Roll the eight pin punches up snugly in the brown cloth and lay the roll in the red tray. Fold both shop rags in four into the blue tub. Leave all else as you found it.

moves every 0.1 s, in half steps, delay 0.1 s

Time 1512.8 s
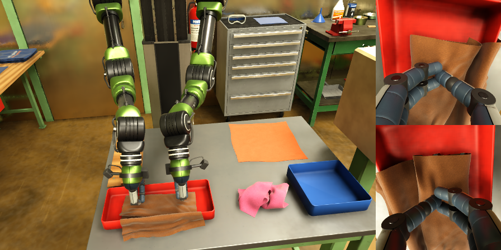C533 R457669396500600505499495600000t500495644i512503646m488504647e434602494 L491669400500600500513500401000t500504644i512496646m488496646e509613502

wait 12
Rt500500499
hold
hold
Rt500502499m500499499
hold
hold
hold
hold
hold
hold
hold
Lt500500499
hold
hold
hold
R499498506498500500500 Lt500499500
hold
R497498508t500501500 L500498500
R497498508498500500500t500498500i500502500m500502500 Lt500503500i500497500m500496500
R497500510498500500500t500496501i500504501m500504501 L500500498t500505501i500495501m500495501
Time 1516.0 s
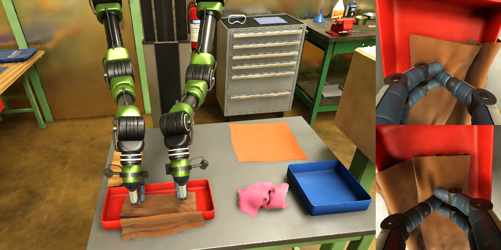C533 R457669397500600505499495600000t500495644i512503646m488504646e434603495 L491669399500600500513500401000t500505644i512496646m488497646e509613502

R497500510496500500500t500486501i500513501m500514501 Lt500515501i500485501m500485501
R497500512t500494501i500506501m500506501 L500502500t500507501i500493500m500493500
R495500512t500489500i500511500m500511500 L500502500t500511501i500489500m500489500
R495500512498500500500t500496500i500504500m500504500 Lt500504500i500495500m500495500
R497502510498500500500t500492500i500508500m500508500 L500502500t500510500i500490500m500490500
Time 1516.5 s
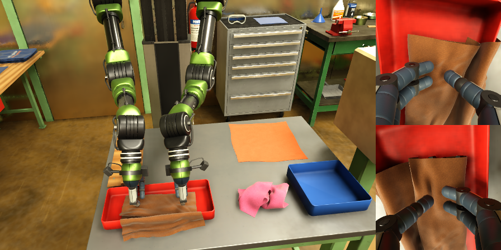C533 R457669398500600503499497600014t500483645i512515647m488515647e433606498 L491670399500600500513500401017t500518646i512484646m488484647e509613501

R497504510t500497500i500504500m500504500 Lt500504500i500496500m500496500
R499502508498500500500t500494500i500507500m500506500 L500502500t500507500i500492500m500492500
R499502506498500500500 L500502502t500505500
R498506504 L500506502
R498510504498500500500 L500508502
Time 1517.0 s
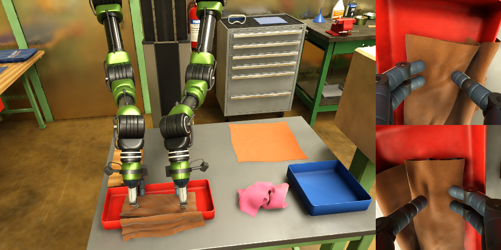C533 R456670400500600501499499600030t500476645i512523647m488523647e433608500 L491670398500600500513500401036t500527645i512474647m488474647e509612501

R498514504 L500514502
R500514504 L500514502
R500514502 L500514502
R500510502t500501500i500499500m500499500 L500510504t500499500i500501500m500501500
L500506504t500495499i500504499m500504499
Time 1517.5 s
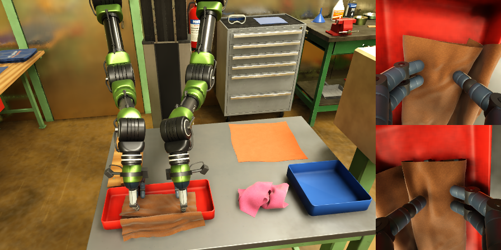C533 R456673400499600501499499600031t500475645i512524647m488523647e433609500 L491673398500600500513500401038t500528645i512473647m488473647e509612500

R498504504 Lt500489497i500509498m500510498
Rt500506498i500494498m500494498 Lt500481493i500515495m500516495
R498500504t500512496i500489497m500490497 Lt500479492i500517495m500517495
Rt500518493i500485495m500485495 L498498504t500507503i500496502m500495502
R499498506t500515494i500487496m500487496 L499498506t500513506i500492504m500491504
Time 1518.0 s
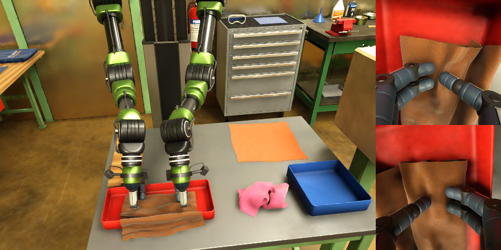C533 R456674400499600501499499600014t500485643i512516645m488516645e433609500 L492674398500600500513500401001t500507639i512489642m488489642e509612500

R499498506t500507498i500493498m500492498 L499498508
R499498506t500500501i500499500m500498500 Lt500504502i500498501m500498501
Rt500495503i500503502m500503502 L501500508t500496499i500503499m500504499
R499498506t500491505i500507504m500507503 Lt500488496i500509497m500509497
Rt500489505i500509504m500510504 L499498508t500482493i500514496m500515495
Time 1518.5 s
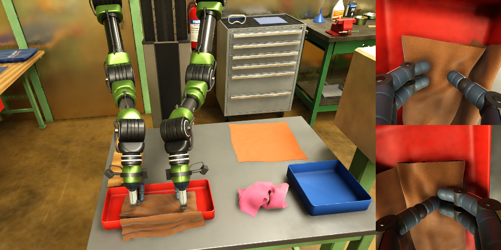C533 R456674400500600501499499600000t500492641i512509643m488508643e433610501 L491674399500600500513500401020t500519644i512482646m488482646e509613501

R499498508t500492504m500508503 L499498508502500500500t500481492i500515495m500515495
R499500506502500500500t500494503 Li500512496m500512496
R499502506i500501500m500501500 Lt500494499i500506499m500506499
Rt500504499i500496499m500496499 Lt500500502i500502501m500502501
Rt500511496i500492498m500492498 L500498504t500502503i500499501m500500501
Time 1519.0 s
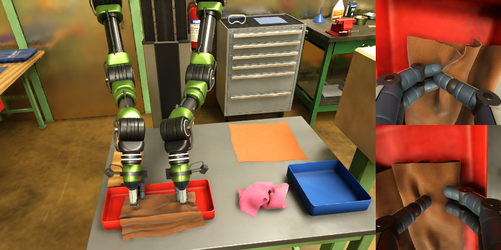C533 R456674401500600501499499600016t500482646i512516646m488516646e432610501 L491674400500600501513501401000t500502639i512495642m488495643e509613502

Rt500513495i500490497m500490497 L500498504t500503503i500499502m500499502
Rm500493498 Lt500504503i500498502m500498502
Rt500502500i500498500m500497500 Lt500504503i500497502m500498502
Rt500497502i500501501m500501501
Ri500502502m500502502 Lt500502501m500498501
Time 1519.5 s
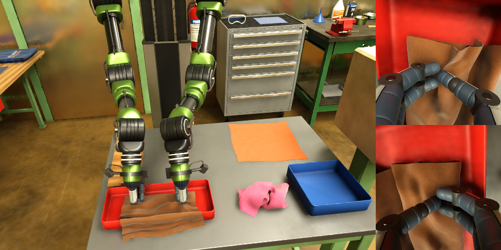C533 R456674401500600502499498600000t500494642i512507644m488507644e432610501 L491674400500600501513501401000t500507643i512493645m488494645e509613502

Rt500491503i500508502m500510503 Lt500502501
Rm500511503 Lt500503501
Rt500493502m500511503 Li500498501m500497501
Rt500494502i500504501
Rt500494502
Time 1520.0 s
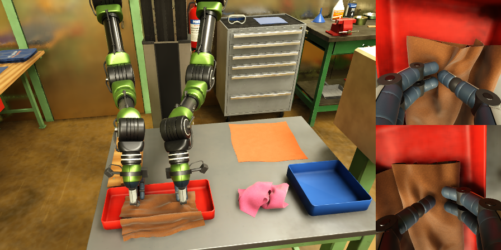C533 R456674401500600502499498600009t500487644i512513646m488515646e432610501 L491674400500600501513501401000t500508644i512492645m488493645e509613502

Rt500493502i500503501 Lm500498501
Rt500493502i500503501 Lt500503501
hold
Rt500494502i500500501
Ri500499500 Li500499501
